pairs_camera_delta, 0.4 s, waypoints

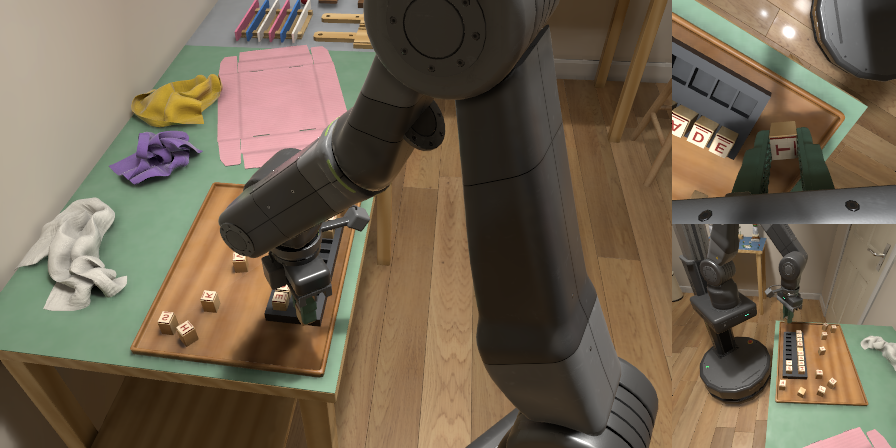R -45 120 852, 5 72 69, 43 60 -67, 21. Base. Camera 1552, -5 -72 -69

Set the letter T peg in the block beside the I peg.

position x=+14 y=-79 z=+79 rotation rx=-1.7 ry=-24.0 rz=-23.2 grip=-21 | base forward=+0 left=+0 turn_left=+0.0
